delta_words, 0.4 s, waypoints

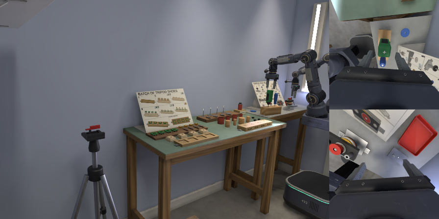R 1347 426 2529, 0 100 0, 28 0 96, 110. L 960 295 2205, -1 100 0, -40 0 92, 66. Base. Camera 548, 0 23 97, 100 -2 0

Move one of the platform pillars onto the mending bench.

R left 33 up 18 near 46 ccw 29 L left 1 away 1 B500500500
